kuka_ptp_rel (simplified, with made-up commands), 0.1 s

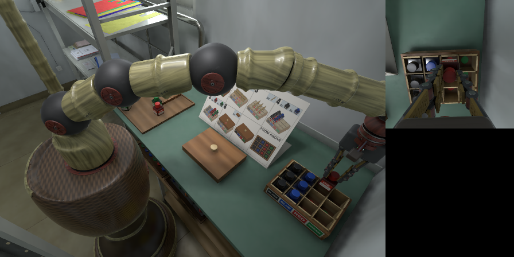R joints 27 59 8 37 0 75 -47, 770 -382 150, 0 0 -100, 34 -94 0, 25. Torso joints 263. Base. Camera 231 -543 715, 23 66 -72, 94 -35 -2

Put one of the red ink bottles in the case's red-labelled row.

PTP_REL {A1 0.01, A2 0.03, A3 0.36, A4 0.28, A5 0.00, A6 -0.68, A7 -0.01}
GRIP(14.9)
